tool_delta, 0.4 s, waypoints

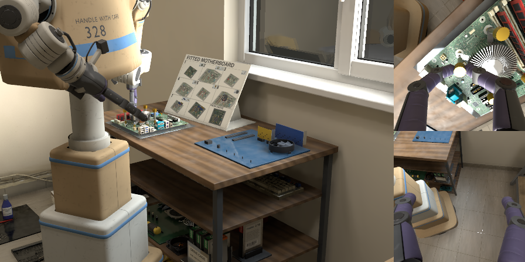R -171 281 1077, 48 65 59, 71 12 -70, 126, tips 0 -74 146, 0 74 147. L -270 556 2069, 0 100 0, 2 0 100, 12, tips 0 15 145, 0 -13 146. Base. Camera 651, 0 30 95, 100 1 0

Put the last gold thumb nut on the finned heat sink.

R500500500500500500500 L501499506500500500488t500486494i500520490
